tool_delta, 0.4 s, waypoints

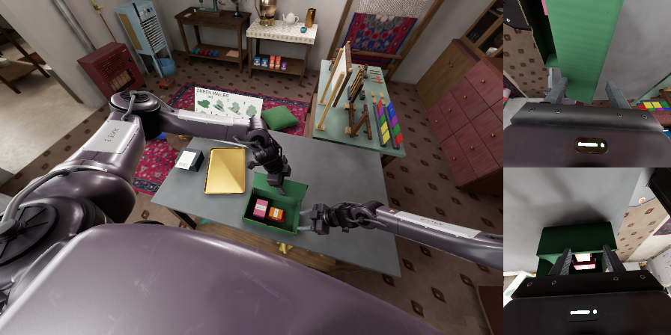R 226 739 219, -54 83 16, -28 0 -96, 60. L 137 591 327, 43 90 -3, 28 -10 96, 72. Base. Head 20 56. Camera 1606, 0 83 56, 100 -1 0

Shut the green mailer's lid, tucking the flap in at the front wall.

R508500512500500500500 L513452519500502501499 B500500500 E499500
